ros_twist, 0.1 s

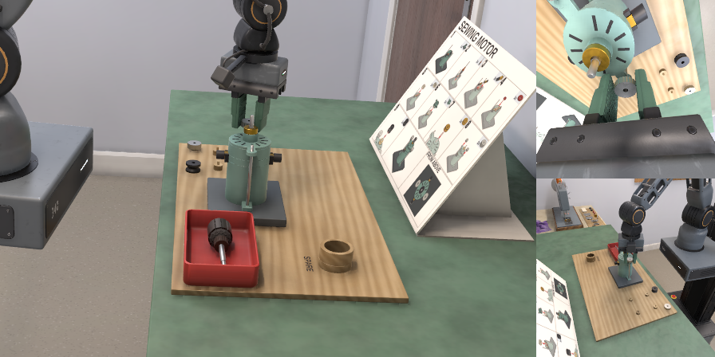R 442 142 940, -1 1 -100, -97 23 1, 25. Base. Camera 505 -1205 1409, -2 92 -39, 99 5 8

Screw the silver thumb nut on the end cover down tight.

twist: {linear: {x: 0.000, y: 0.000, z: 0.000}, angular: {x: 0.01, y: 0.00, z: -1.56}}
gripper: {position: 0.035}
cmd_vel: {linear: {x: 0.000, y: 0.000}, angular: {z: 0.00}}
